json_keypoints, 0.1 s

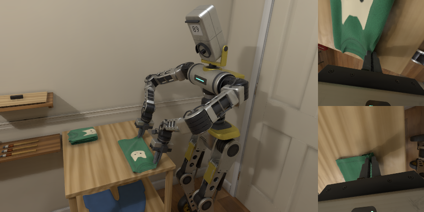R 385 -217 804, 25 -15 -96, -97 -2 -25, 6. L 389 74 805, 30 1 -95, -95 -2 -30, 3. Base. Camera 748 950 1488, -36 -86 -36, -93 38 2
{"right": {"points": [354.6, -199.1, 918.7, 397.8, -216.9, 807.4, 372.4, -217.5, 800.8]}, "left": {"points": [352.1, 72.7, 918.8, 377.4, 73.6, 800.9, 399.7, 74.0, 808.1]}, "base": [0.0, 0.0, 0.000]}

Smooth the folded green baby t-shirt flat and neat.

{"right": {"points": [351.0, -199.9, 917.9, 400.7, -217.8, 808.4, 363.6, -218.8, 798.5]}, "left": {"points": [347.6, 73.3, 917.0, 373.5, 73.9, 799.2, 396.1, 74.4, 806.5]}}
